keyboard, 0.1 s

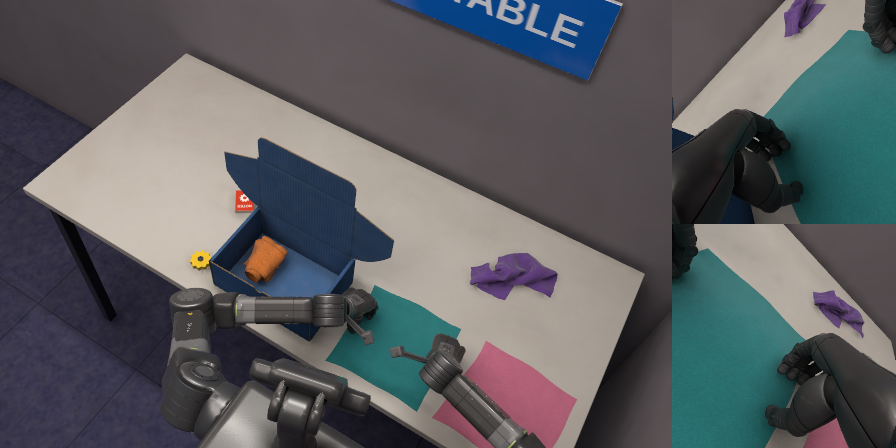R 301 1481 680, 1 100 3, 37 -4 93, 40, tips 15 19 124, 21 74 125, 4 74 125, -12 75 122, -28 77 109. L 124 1481 785, 3 100 3, -67 4 -74, 41, tips 15 -19 124, 21 -74 125, 4 -74 125, -13 -75 122, -28 -77 109. Base. Camera 2297, 3 81 59, 100 -4 0

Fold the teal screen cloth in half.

R> d1 L> a1 f1 x1 thumb 0 -1 0
